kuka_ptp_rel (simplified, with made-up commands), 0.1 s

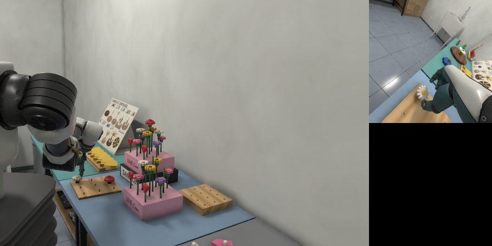R joints 47 -13 53 15 -70 -42, 643 -32 64, 0 0 -100, 67 74 0, 33, tips 15 13 125, 15 80 126, 6 43 74, -10 40 66, -22 39 59. Torso joints 362. Base. Camera -632 -452 587, 98 -3 -22, -2 -100 5

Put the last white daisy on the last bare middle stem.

PTP_REL {A1 -0.14, A2 0.09, A3 -0.63, A4 0.16, A5 0.72, A6 -0.29}
